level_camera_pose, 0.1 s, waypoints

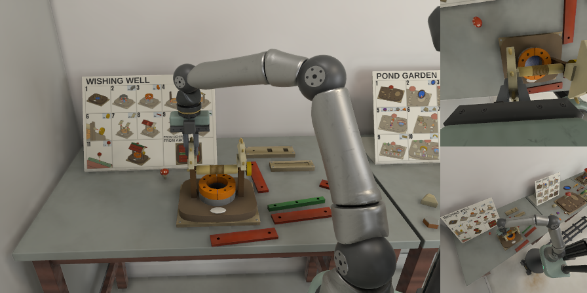R -89 508 900, 0 100 -1, 100 0 3, 15. Camera 1611, 0 48 88, 100 1 0
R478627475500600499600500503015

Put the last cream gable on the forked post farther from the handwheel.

R478628475500600499600500503006
